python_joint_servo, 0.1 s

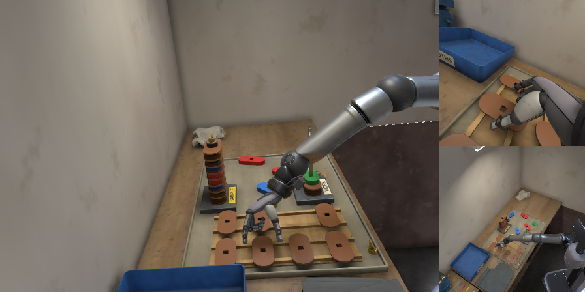R joints 108 5 -32 61 97 -24 -34, 692 -340 59, 37 37 -85, 72 -70 0, 48, tips 13 -2 105, 12 81 106, 5 36 62, -8 34 55. Torso joints 734. Base. Camera 1226 199 622, -58 -72 -38, -74 66 -11
arm.servo_j([1.887, 0.091, -0.565, 1.068, 1.695, -0.411, -0.595])
arm.gripper.move(0.048)
arm.move_thumb(0.013, -0.002, 0.105)
arm.move_index(0.012, 0.081, 0.106)
arm.move_middle(0.005, 0.036, 0.062)
arm.move_ring(-0.008, 0.034, 0.055)
torso.move(0.734)
base.move(0.000, 0.000, 0.000)

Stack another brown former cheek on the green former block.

arm.servo_j([1.820, 0.119, -0.524, 1.022, 1.760, -0.380, -0.675])
arm.gripper.move(0.043)
arm.move_thumb(0.013, 0.000, 0.104)
arm.move_index(0.012, 0.077, 0.106)
arm.move_middle(0.005, 0.037, 0.062)
